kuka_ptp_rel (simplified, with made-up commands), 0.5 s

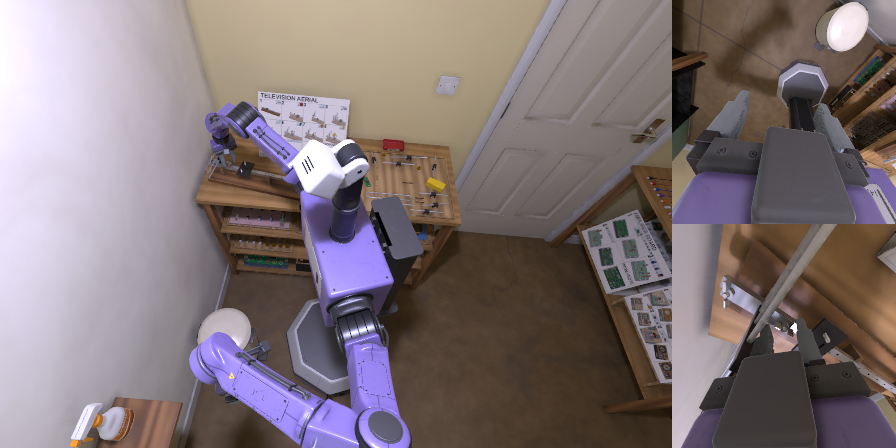R joints 129 41 -44 72 35 -58 18, 353 -699 106, 0 1 -100, -95 -32 0, 35. L joints 170 53 27 126 -24 -95 73, 379 251 323, 0 0 -100, 0 -100 0, 94. Torso joints 784. Base. Camera 234 446 1233, -19 -52 -83, -96 26 6

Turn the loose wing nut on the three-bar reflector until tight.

R: PTP_REL {A1 3.44, A2 2.65, A3 2.42, A4 0.05, A5 -8.43, A6 0.66, A7 -22.46}
R: GRIP(9.2)
L: PTP_REL {A1 -0.07, A2 -0.01, A3 0.00, A4 -0.06, A5 -0.02, A6 0.01, A7 -0.05}
